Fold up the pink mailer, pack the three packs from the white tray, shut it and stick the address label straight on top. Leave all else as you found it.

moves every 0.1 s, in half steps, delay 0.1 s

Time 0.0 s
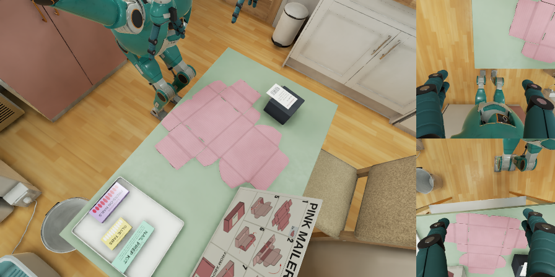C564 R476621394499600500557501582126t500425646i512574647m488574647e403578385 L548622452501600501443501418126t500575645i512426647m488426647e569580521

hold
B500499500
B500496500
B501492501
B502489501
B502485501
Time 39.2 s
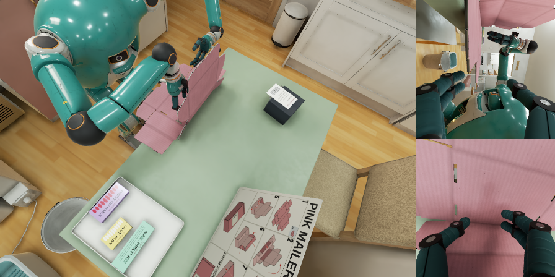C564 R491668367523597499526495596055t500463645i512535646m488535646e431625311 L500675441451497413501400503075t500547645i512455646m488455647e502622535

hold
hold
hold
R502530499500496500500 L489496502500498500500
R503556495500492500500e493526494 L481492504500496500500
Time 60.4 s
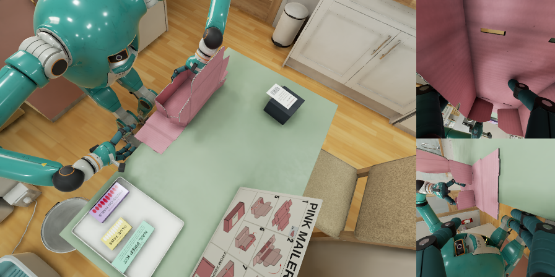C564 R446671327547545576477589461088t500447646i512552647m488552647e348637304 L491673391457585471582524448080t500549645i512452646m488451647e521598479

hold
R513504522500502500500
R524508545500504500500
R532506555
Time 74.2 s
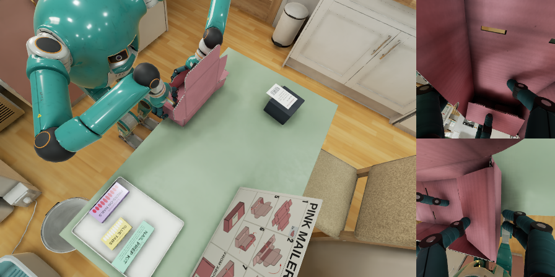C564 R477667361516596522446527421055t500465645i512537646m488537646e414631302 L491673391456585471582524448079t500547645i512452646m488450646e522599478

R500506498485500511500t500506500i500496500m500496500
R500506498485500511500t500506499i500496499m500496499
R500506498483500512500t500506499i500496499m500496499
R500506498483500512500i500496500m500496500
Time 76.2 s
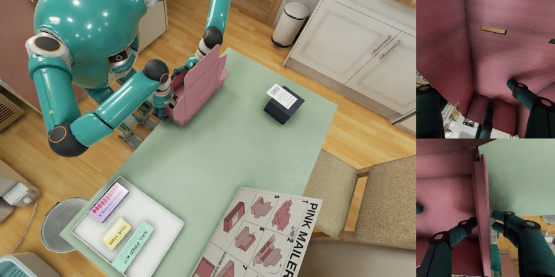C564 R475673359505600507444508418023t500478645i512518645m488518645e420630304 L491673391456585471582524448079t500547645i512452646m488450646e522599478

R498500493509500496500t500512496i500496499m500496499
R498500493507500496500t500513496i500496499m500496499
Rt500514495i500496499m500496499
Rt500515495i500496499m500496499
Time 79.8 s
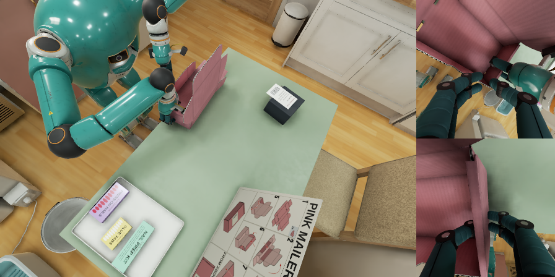C564 R481673354505599511452512413004t500489644i512510644m488510644e419631304 L477648372514592465504464407012t500516645i512487646m488486647e511584455

L491502479490534465500e496508474
L491504479490534465500e500514475
L491504479490534467500
L491504477490532467500
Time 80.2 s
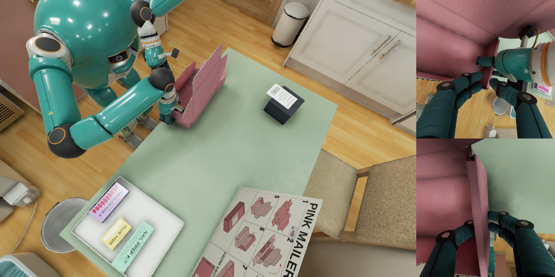C564 R481673354505599510452512413004t500489644i512510644m488510644e419631304 L475648367528582451466461415012t500515645i512486647m488486647e509584449

L492506475491530469500
L490510473494524474500
L492518467495512486500
L492520465
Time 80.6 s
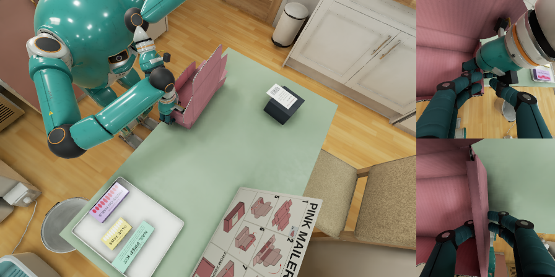C564 R481673354506599510452512413004t500489644i512510644m488510644e419631304 L473650361533575442445465424012t500515645i512486647m488486647e507584445

L495514478500500500500
hold
hold
L501506496500498500500
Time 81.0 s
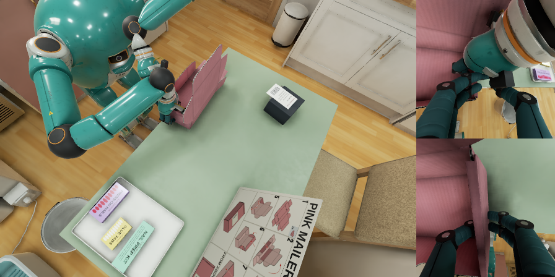C564 R481673354506599510452512413004t500489644i512510644m488510644e419631304 L473652357533574442445465424012t500515645i512486647m488486647e506586440

Rt500513494i500489495m500489495 L498514489500496500500
Rt500511496i500491496m500491496 L498518491
Rt500509497i500492497m500492497 L499516498
Rt500508497i500493497m500493497 L501512502
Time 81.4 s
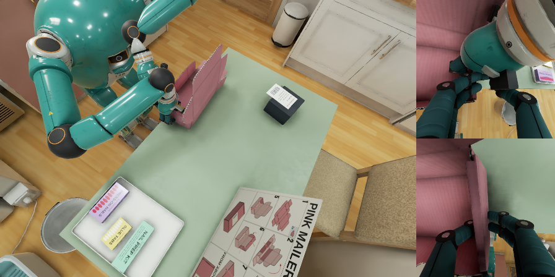C564 R481673354506599511452512413005t500488644i512510644m488510644e419631304 L472655356534574442446465423012t500515645i512486647m488486647e505588437

Rt500507498 L503510505e502502500
Rt500506498i500494498m500494498 L503512505m500499500e501498502
L503514505
Rt500506498i500495498m500495498 L502518507m500495501
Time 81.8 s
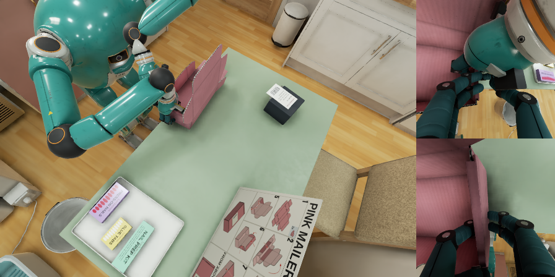C564 R481673354506599510452512413005t500488645i512510645m488510644e419631304 L473656357535574442446465423010t500515645i512486647m488491645e505588437

Rt500505498 L502520507m500493502
L502522507m500490504
L501524506m500488505
L500526508m500485507
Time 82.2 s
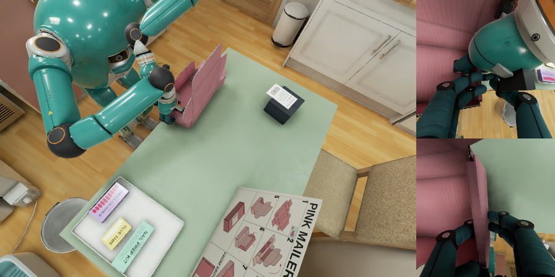C564 R481673354506599510452512413005t500488645i512510644m488511644e419631304 L474658358535573441446464424007t500515645i512486647m488496642e506589438

L501528506m500481508
L501526504m500477509
Lm500473510
Lm500470511
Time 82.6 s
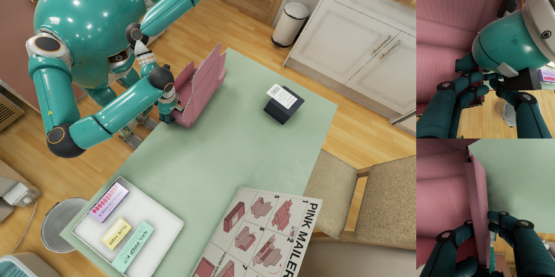C564 R481673354506599510452512413005t500488645i512510644m488511644e419631304 L474658358535573441446464424005t500515645i512486647m488499640e507589438

Lm500467511
Lm500464511
Lm500462511
Lm500460510
Lm500458510
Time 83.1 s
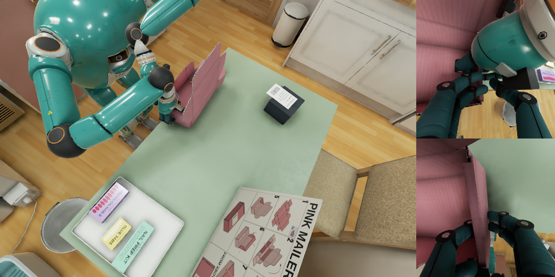C564 R481673354506599510452512413005t500488645i512510644m488511644e419631304 L474658358534573441446464424006t500515645i512486647m488497642e507589438

Lm500456509
L503530505m500455509
Lm500454508
Lm500453508
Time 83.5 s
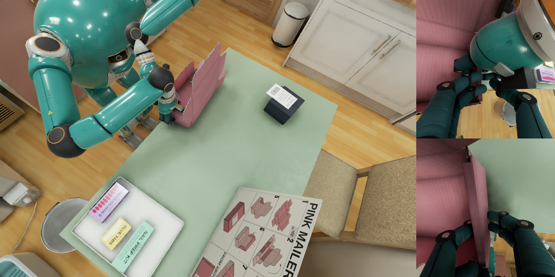C564 R481673354506599510452512413006t500488645i512510644m488510644e419631304 L473657358534573441446464424007t500515645i512486647m488495643e507589438

Lm500452508
Lm500451507
L505528505m500450507
L504512509m500449507
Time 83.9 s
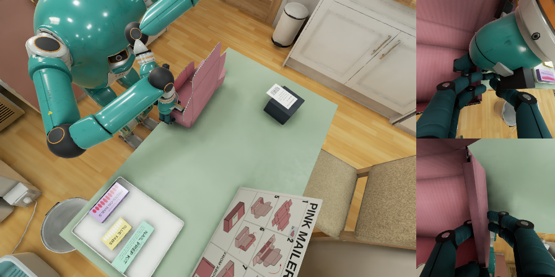C564 R481673354506599510452512413006t500487645i512510644m488510644e419631304 L473657358534573441446464424008t500515645i512486647m488494643e507589438

L503492515m500449506
L507482532m500452504
L510474544m500484501e510478544
L516472553503504505500m500526498e521480567
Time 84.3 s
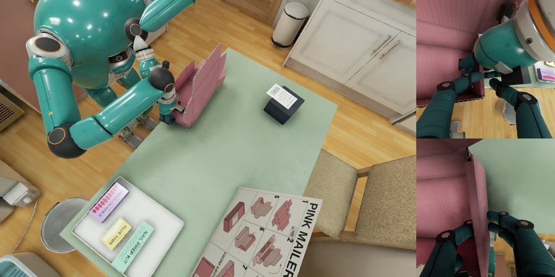C564 R481673354506599510452512413006t500487645i512509644m488510644e419631304 L474654363534574442446465423031t500515645i512486647m488448650e508586444

L525482560509508513500m500535497e531492586
L536490562516510520500m500529496
L542494564517512523500m500516497
L547498569515508524500
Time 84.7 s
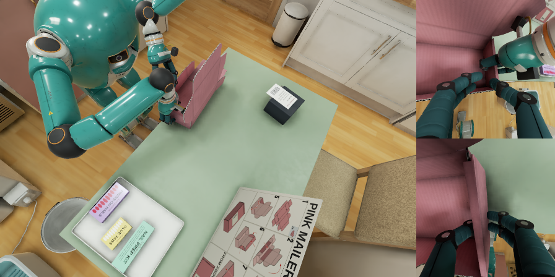C564 R481673354506599511452512413006t500487645i512509644m488510644e419631304 L480650376522582447446465424015t500515646i512486647m488481648e515587465

L552502572510498525500e520526612
L558502576508490525500e510526612
L559504580507486522500e502530612
L560506583505484522500e492532611
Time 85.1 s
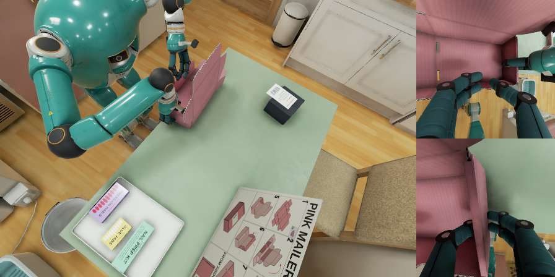C564 R481673354506599511452512413006t500487645i512509644m488510644e419631304 L489651390509587452453462421012t500515646i512486647m488486647e518591484

L561506581505482522500
L561504579505482522500
L561504581505482522500
L561504581505482522500
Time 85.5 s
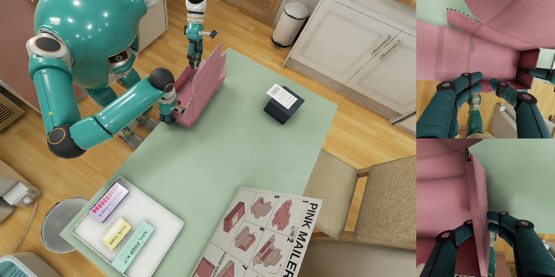C564 R481673354506599511452512413006t500487645i512509644m488510644e419631304 L502652408500590456470458414012t500515646i512486647m488486647e515599507

L556504575505484520500
L534504547503490511500
hold
hold
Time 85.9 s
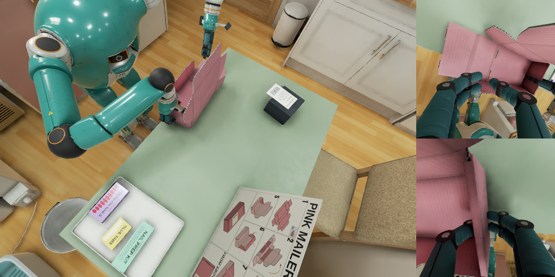C564 R481673354506599511452512413006t500487645i512509644m488510644e419631304 L512653423492590458486457411012t500515645i512486647m488486647e508604522

L500500498
Rt500509497i500495499m500493498
R500502500500504500500t500516493i500489496m500488495
R500502500500506500500t500520490i500487494m500486493
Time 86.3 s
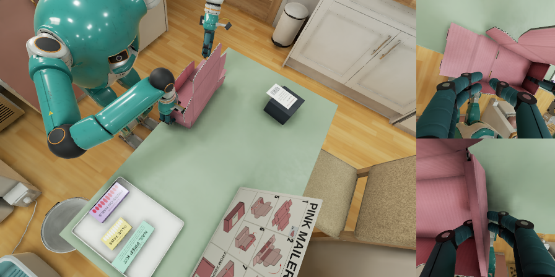C564 R481673354506599510452512413005t500487645i512509644m488510644e419631304 L512653423493590458485457411012t500515646i512486647m488486647e509604521

R500502502502506500500t500520490i500486494m500485493
R500502502502506500500t500515493i500490495m500488495
R500502500500504500500t500505498i500497499m500496499
Rt500499500i500501500m500501500
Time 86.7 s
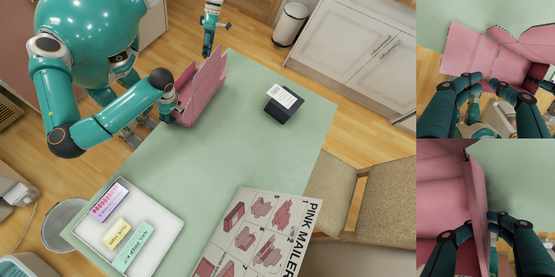C564 R481673354506599511449513415004t500488645i512508644m488510644e419631304 L512653423493590458485457411012t500515646i512486647m488486647e509604521

Rt500498500i500503500m500502500
Rt500497500i500504500m500504500
Rt500496500i500505500m500504500
R500500500t500487500i500512502m500513502
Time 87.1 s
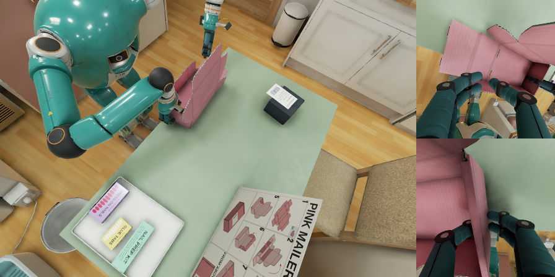C564 R481673354507599510448512415009t500485645i512511644m488512644e419631304 L512653423493590458485457411012t500515645i512486647m488486647e509604521

Ri500512502
Rt500492500i500510502
Ri500506501m500505501
L507500498500502500500
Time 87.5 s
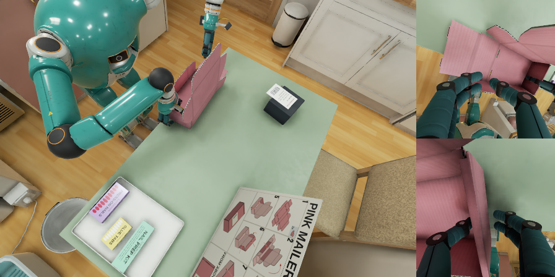C564 R481674354507599510448512416033t500473645i512523646m488523646e419631304 L512653423493590458485457411012t500515646i512486647m488486647e509604521

L541502491500514500500
R500494500 L578506484499526498500m500501500e520496468
R500464500 L594508476498530500500t500496499i500503499m500504499
R498430501 L595504472496528499500t500498500i500502500m500502500
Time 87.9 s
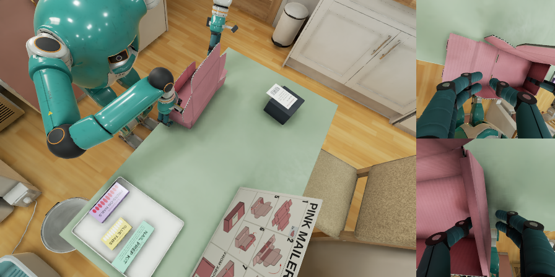C564 R481673354507599510448512416035t500473645i512525647m488525647e419631304 L521653421489590459476457413012t500515645i512486647m488486647e511604518

R498414501 L591502464491526502500t500496499i500503499m500504499
R497418503498500500500m500499500 L585498455486524505500t500500501i500500501m500499500
R505448512487498495500t500504499i500497499m500497499e521458515 L571502452484524508500m500499500
R516482520473498491500t500501500i500499500m500499500e528456519 L555506452483526512500i500499500m500499500
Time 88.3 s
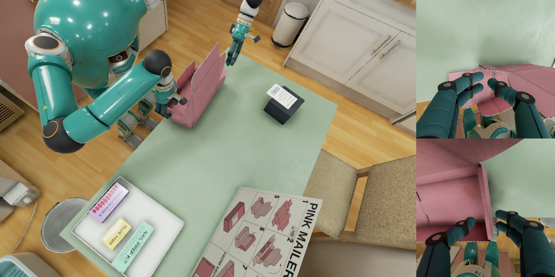C564 R480657354507599510448512416035t500473645i512525647m488525647e421623305 L540653413478587457461451422006t500512645i512489646m488489646e519606504

R519498523465496490500t500503499i500497499m500498499e535454527 L532518454480530516500
R521500526466496488500t500499500i500500501m500501500e534450531 L509526455475532517500
R526504537476498490500e539456536 L498530456475534519500
R530510546487498495500t500499501 L496530456477532519500
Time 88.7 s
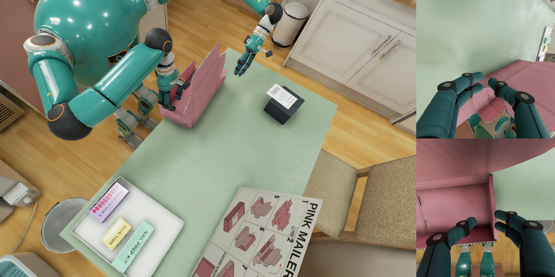C564 R485654359516598485451495413032t500475645i512524646m488524646e430610313 L547657401455575451451433444008t500513646i512488646m488488646e526616485

R532528545495500497500 L493536459482522514500
R528548538498500500500 L488542464490514508500
R521564526 L485542470
R518572512 L486542474
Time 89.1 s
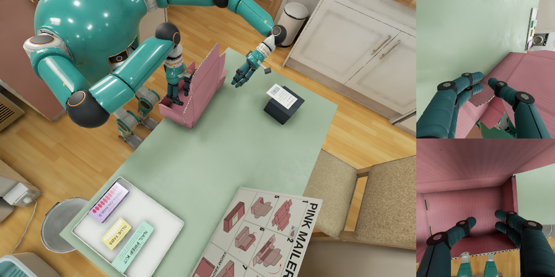C564 R491660368517597481451492413033t500474646i512524647m488524646e438612318 L545664394441565452450424459008t500513646i512488646m488488646e527623476

R512568501500500498500 L492528484e500506492
R509560498
R502550499
R500538500
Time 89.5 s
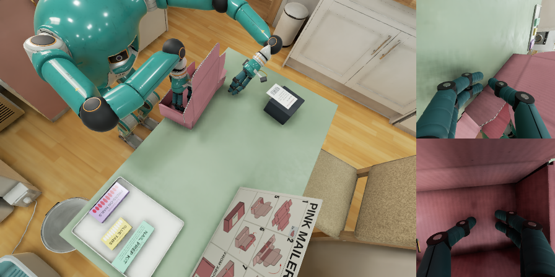C564 R494674369517597481451492413033t500474646i512524647m488525646e440620319 L543669390441564452450423459008t500513646i512488646m488488646e527625473

R499530496 L500502500
R497530495t500497501m500499501
Rt500496502
hold
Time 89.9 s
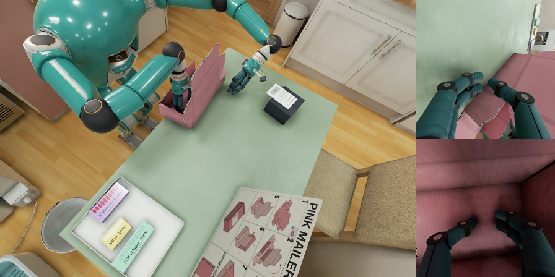C564 R494676370519596482451494413031t500477644i512524647m488526645e440621319 L543670390441564452450424459008t500513646i512488646m488488646e527625473

Rm500501502
Rt500501501i500497499m500499501
Rt500504500i500495498m500497500 L505502497
hold
Rt500503500
hold
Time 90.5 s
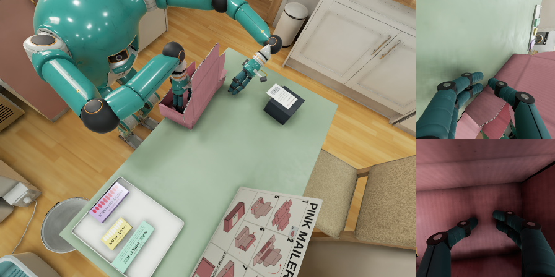C564 R494676370519596482451494413028t500478644i512520645m488526645e440621319 L543670390441564452450424459008t500513646i512488646m488488646e527626473

Rt500502500
hold
L497506512495496505500
Rt500503500 L487512536486490515500
Rt500505500i500499500m500495501 L479512554485486519500
Ri500498500 L473506559491484512500
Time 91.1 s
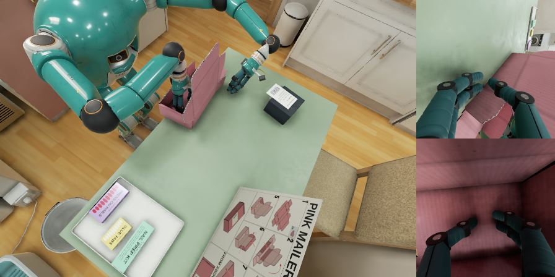C564 R494676370519597482451494413028t500477644i512519645m488526645e440621319 L541671394440559447455419461008t500513646i512488646m488488646e527627480

Rm500494500 L467498550495480505500
Ri500499500m500495500 L462496538498474501500
Rt500503500i500501500 L457496525502470500500
Rt500502500i500502500m500496500 L452496513504468499500
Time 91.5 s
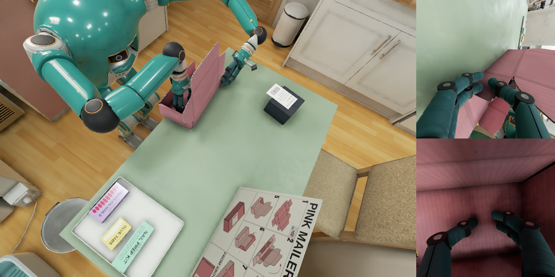C564 R494676370519596482451494413027t500478644i512518645m488526645e440621319 L534671404446553435466415459008t500513646i512488646m488488646e523626502

Rt500501501i500503501m500497501 L447498497507472498500
L443502480509478496500e484470525
Rt500502500i500501500 L448504469509480496500e492470506
L459504465504476499500t500501499
